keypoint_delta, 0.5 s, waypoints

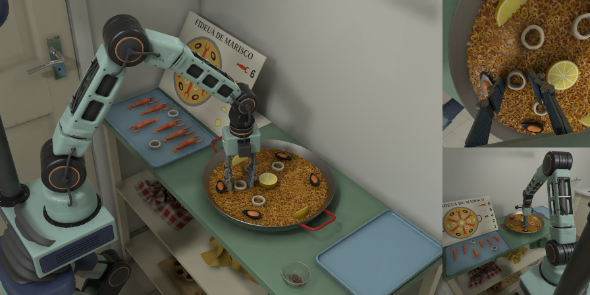R 56 1077 1227, 1 100 0, 98 -1 19, 49. Base. Camera 1898, 0 61 79, 100 0 0

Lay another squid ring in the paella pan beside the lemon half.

R471451524494499502504499498 B500500500
